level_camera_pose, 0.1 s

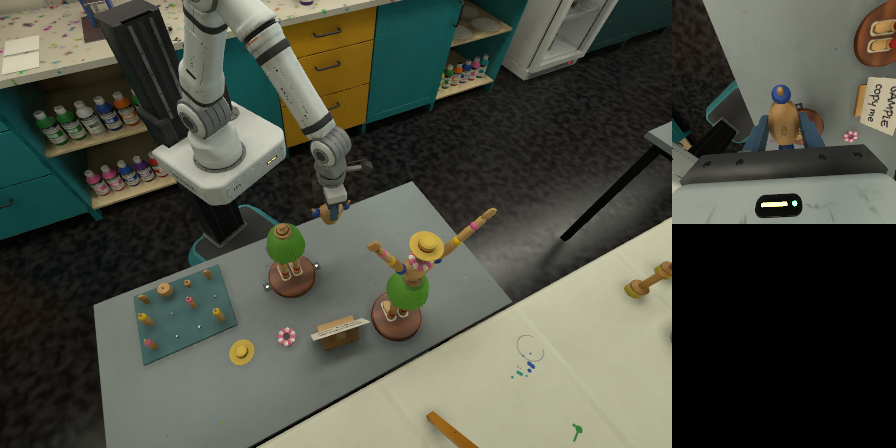R -6 728 559, 0 100 0, 30 0 -95, 42. Base. Camera 1662, 1 82 57, 100 -1 0
R498682390500600500530500405042 B500500500

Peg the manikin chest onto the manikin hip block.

R490671387499600501536501407032
